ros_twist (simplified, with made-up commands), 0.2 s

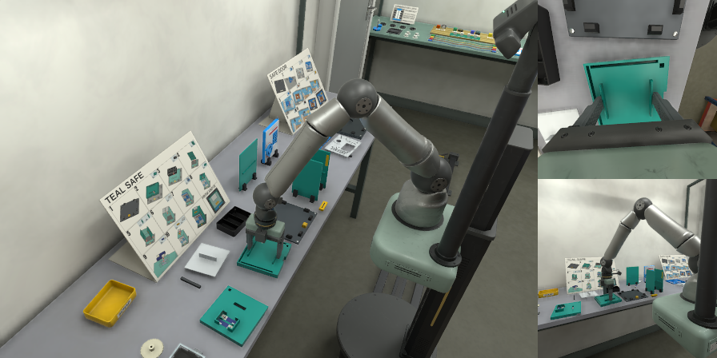R 437 317 31, 0 0 -100, -99 -12 0, 87. Camera 50 1105 989, 35 -71 -61, -89 -46 3

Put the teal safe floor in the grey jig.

twist: {linear: {x: 0.003, y: -0.044, z: 0.087}, angular: {x: 0.00, y: 0.00, z: -0.02}}
gripper: {position: 0.077}
